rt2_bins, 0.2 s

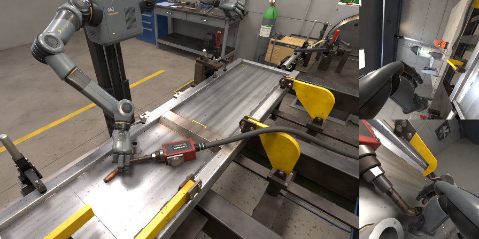R 600 -457 123, -2 -30 -95, 78 -61 18, 58, tips 17 10 123, 27 84 125, 6 84 124, -13 40 66. L 544 500 497, 40 61 -68, -90 14 -41, 38, tips 17 -20 124, 26 -74 125, 6 -74 124, -15 -75 121. Camera 1117 -732 787, -49 60 -63, 77 64 1

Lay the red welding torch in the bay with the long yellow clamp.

0 129 128 141 128 128 128 100 128 128 128 128 128 128 128 128 128 128 128 128 128 128 128 128 128 128 153 128 128 128 128 128 128 128 128 128 128 128 128
